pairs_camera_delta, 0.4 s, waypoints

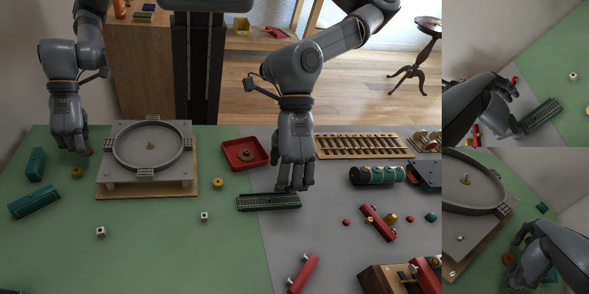R -353 -2 639, -9 70 71, 19 71 -68, 20, tips 17 22 107, 26 71 109, 6 44 75, -13 40 66. L 122 55 523, -7 70 71, -10 -71 70, 54, tips 17 -12 124, 27 -82 125, 6 -82 125, -16 -82 121. Base. Camera 510, 9 -70 -71

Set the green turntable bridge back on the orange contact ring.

R: position x=+0 y=+0 z=+0 grip=-1 thumb thumb_x=+0 thumb_y=+0 thumb_z=+0 index index_x=+0 index_y=-1 index_z=+0 middle middle_x=+0 middle_y=+0 middle_z=+0 ring ring_x=+0 ring_y=+0 ring_z=-1 | L: position x=-3 y=+38 z=+38 rotation rx=+0.0 ry=+0.0 rz=-0.1 grip=-1 thumb thumb_x=+0 thumb_y=+0 thumb_z=+0 index index_x=+0 index_y=+0 index_z=+0 middle middle_x=+0 middle_y=+0 middle_z=+0 ring ring_x=+0 ring_y=+0 ring_z=+0 | base forward=+0 left=+0 turn_left=+0.0
